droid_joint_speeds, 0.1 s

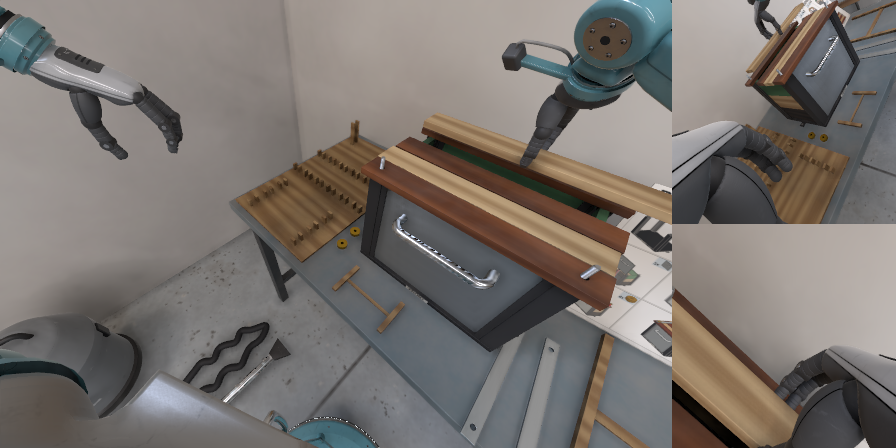R joints 102 24 -70 82 51 -102 72, 636 -159 324, -1 0 -100, 91 -42 0, 47, tips 15 15 124, 23 77 125, 6 77 125. L joints 108 94 -72 103 118 -85 -36, 402 439 340, 0 0 -100, -64 77 0, 60, tips 15 -10 124, 24 -84 125, 7 -84 125. Torso joints 237. Base. Head 20 49. Camera 171 27 560, 62 23 -75, 35 -94 0

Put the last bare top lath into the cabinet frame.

[-0.12, -0.15, -0.07, -0.14, -0.12, 0.13, 0.07, 0.67, 0.000, 0.000, 0.000, 0.000, 0.000, 0.000, 0.000, 0.000, 0.000, 0.00, 0.00, 0.00, 0.00, 0.00, 0.00, 0.01, 0.37, 0.000, 0.000, 0.000, 0.000, 0.000, 0.000, 0.000, 0.000, 0.000, 0.000, 0.000, 0.000, 0.00, 0.00, 0.00]
